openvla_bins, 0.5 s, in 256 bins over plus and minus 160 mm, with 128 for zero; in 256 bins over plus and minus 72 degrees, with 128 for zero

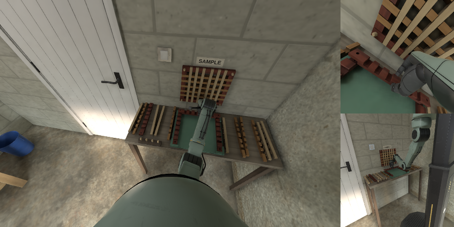R 222 -8 982, 1 60 80, 18 -79 59, 13, tips 20 33 149, 21 77 150, 8 54 76, -14 52 68. Base. Head 1 49. Camera 796, 0 -66 -76

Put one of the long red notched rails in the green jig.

128 133 134 124 127 129 0 128 128 128 128 128 128 128 128 128 128 128 128 128 128 128 128 128
